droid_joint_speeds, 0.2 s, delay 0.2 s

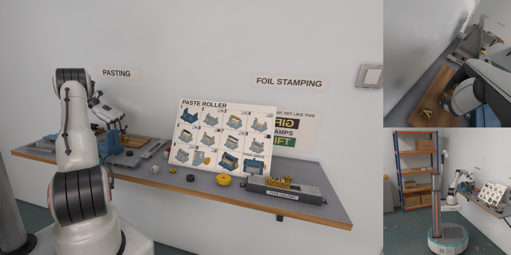R joints -62 46 61 -75 116 100, 502 499 39, 21 2 -98, 36 -93 5, 3, tips 21 49 176, 23 84 177, 9 62 98, -14 57 88, -30 57 79. Torso joints 355. Base. Camera -119 -447 452, 76 56 -33, 60 -80 2

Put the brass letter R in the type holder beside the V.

[0.00, -0.01, -0.01, -0.01, 0.02, -0.02, 1.00, 0.000, 0.000, 0.000, 0.000, 0.000, 0.000, 0.000, 0.000, -0.012, 0.003, 0.003, -0.012, 0.000, 0.002, -0.006, 0.000, 0.000, 0.000, 0.00]
